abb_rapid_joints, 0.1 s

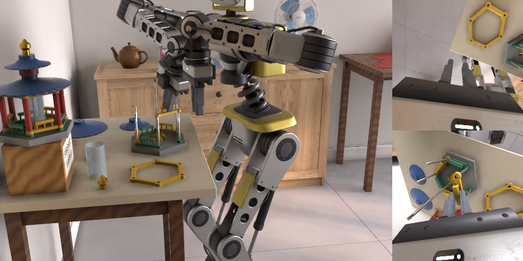R joints 108 -10 -103 99 -73 94 93, 295 42 952, 7 -37 -93, -17 91 -37, 13. L joints 110 79 -94 128 103 -100 39, 321 310 1014, 0 0 -100, -17 -98 0, 22. Torso joints 390. Base. Camera 825 1357 1358, -41 -85 -33, -90 44 -2
T_ROB_R: MoveAbsJ [108.3,-9.6,-103.2,98.7,-72.5,93.7,92.7], vmax, fine, tool0;
T_ROB_R: g_MoveTo 12.8;
T_ROB_L: MoveAbsJ [110.3,79.2,-94.4,127.5,102.5,-100.1,39.2], vmax, fine, tool0;
T_ROB_L: g_MoveTo 22.0;
Set_torso [389.5];
Set_base [0.0,0.0,0.0];

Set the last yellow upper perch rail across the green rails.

T_ROB_R: MoveAbsJ [108.0,-9.7,-103.6,98.7,-72.8,93.4,92.8], vmax, fine, tool0;
T_ROB_R: g_MoveTo 0.0;
